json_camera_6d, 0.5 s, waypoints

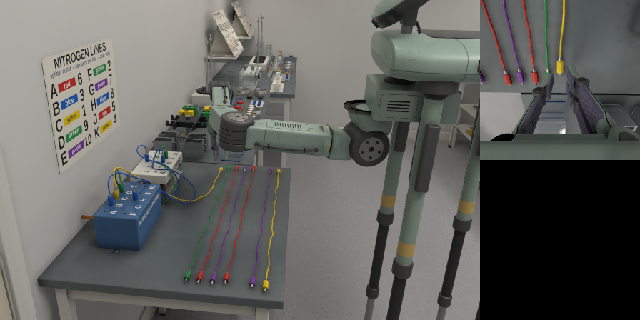R -72 -20 1645, 0 90 43, -99 -6 11, 22. Base. Camera 1443, 1 -92 -38
{"arm": {"position": [-0.072, -0.020, 1.645], "rotation": [-0.122, 0.424, -0.897, -0.992, -0.055, 0.109], "gripper": 0.022}, "base": [0.000, 0.000, 0.000]}

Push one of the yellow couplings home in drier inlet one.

{"arm": {"position": [-0.076, 0.023, 1.641], "rotation": [-0.124, 0.424, -0.897, -0.992, -0.057, 0.110], "gripper": 0.022}, "base": [0.000, 0.000, 0.000]}
